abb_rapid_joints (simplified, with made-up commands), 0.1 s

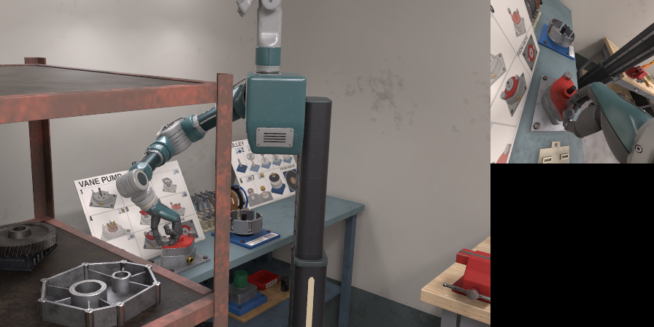R joints 59 15 -94 88 89 -101 -128, 347 8 93, 1 0 -100, -91 -41 -1, 20, tips 15 28 125, 24 65 126, 6 61 126, -10 40 66, -21 39 59. Torso joints 898. Base. Camera 138 1567 706, -2 -97 -23, -100 1 3
MoveAbsJ [59.3,15.0,-94.0,87.7,89.0,-100.6,-127.6], v10, fine, tool0;
g_MoveTo 20.3;
Set_thumb [15.1,27.7,124.7];
Set_index [23.7,64.5,125.7];
Set_middle [6.0,61.4,126.1];
Set_ring [-9.7,40.0,66.3];
Set_little [-21.3,38.7,59.3];
Set_torso [897.7];
Set_base [0.0,0.0,0.0];

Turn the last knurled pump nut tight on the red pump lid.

MoveAbsJ [59.3,14.8,-94.0,87.5,89.0,-100.6,-127.3], v10, fine, tool0;
g_MoveTo 2.9;
Set_thumb [16.1,44.7,119.7];
Set_index [22.7,58.5,123.7];
Set_middle [6.0,56.4,123.1];
Set_ring [-9.8,40.0,63.3];
Set_little [-21.3,39.7,57.3];
Set_base [0.0,-0.1,0.0];
